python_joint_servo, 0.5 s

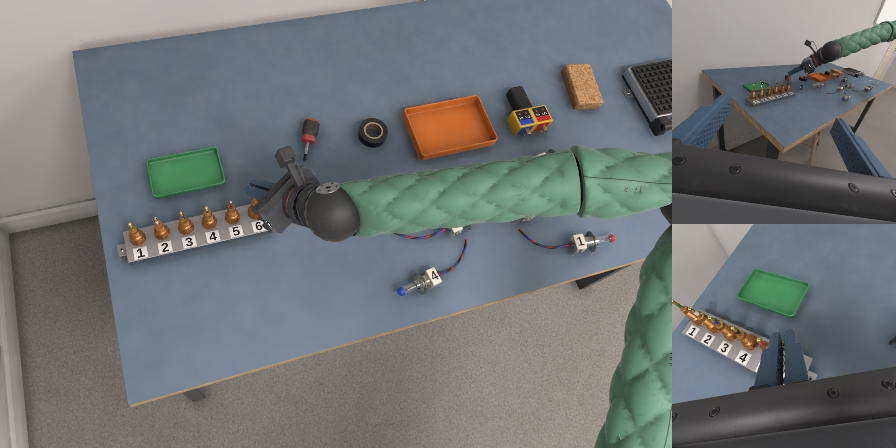R joints -35 121 28 116 -123 39 72, 819 -428 118, 76 -1 -65, -1 -100 0, 4. L joints 49 46 -25 110 119 -54 140, 755 177 245, 19 -98 -7, -98 -18 -5, 110. Torso joints 448. Camera 524 -105 998, 15 -38 -91, -79 -60 12
right.servo_j([-0.605, 2.109, 0.482, 2.031, -2.139, 0.684, 1.254])
right.gripper.move(0.004)
left.servo_j([0.852, 0.805, -0.433, 1.926, 2.085, -0.951, 2.442])
left.gripper.move(0.110)
torso.move(0.448)

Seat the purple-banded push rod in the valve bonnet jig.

right.servo_j([-0.641, 2.101, 0.490, 2.034, -2.190, 0.682, 1.289])
right.gripper.move(0.000)
